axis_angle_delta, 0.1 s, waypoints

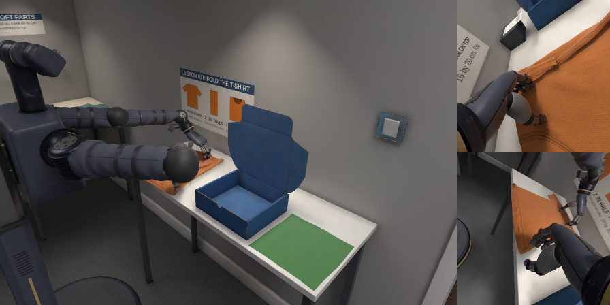R 436 -178 872, 0 -2 -100, 52 86 -2, 38, tips 15 21 124, 21 73 126, 4 73 125, -13 73 121, -28 76 110. L 707 6 836, 0 -1 -100, -30 95 -1, 70, tips 15 -4 124, 21 -90 126, 4 -90 125, -13 -90 122, -28 -91 109. Base. Camera -173 -1077 1549, 64 63 -44, 71 -71 1

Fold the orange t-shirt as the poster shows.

right position: 0.1 1.0 -1.9; rotation: 0.01 0.02 1.00 6.4; thumb: 0.1 0.0 0.0; index: 0.0 0.0 0.0; middle: 0.0 0.0 0.0; ring: 0.0 -0.1 0.0; little: 0.0 0.0 0.0
left position: -0.1 0.1 -0.3; rotation: 0.47 0.62 0.63 0.5; gripper: 7.0; thumb: 0.0 0.0 0.0; index: 0.0 0.0 0.0; middle: 0.0 -0.1 0.1; ring: 0.0 0.0 0.0; little: 0.0 0.0 0.0
base: -0.1 0.0 0.0
